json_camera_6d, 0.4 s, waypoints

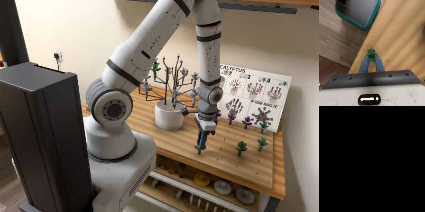R 173 150 878, -6 88 47, -15 -47 87, 19. Base. Camera 1466, 5 -88 -48
{"arm": {"position": [0.173, 0.150, 0.878], "rotation": [-0.987, 0.023, -0.161, -0.153, -0.474, 0.867], "gripper": 0.019}, "base": [0.000, 0.000, 0.000]}

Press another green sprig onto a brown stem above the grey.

{"arm": {"position": [0.174, 0.141, 0.873], "rotation": [-0.987, 0.024, -0.162, -0.154, -0.476, 0.866], "gripper": 0.000}, "base": [0.000, 0.000, 0.000]}
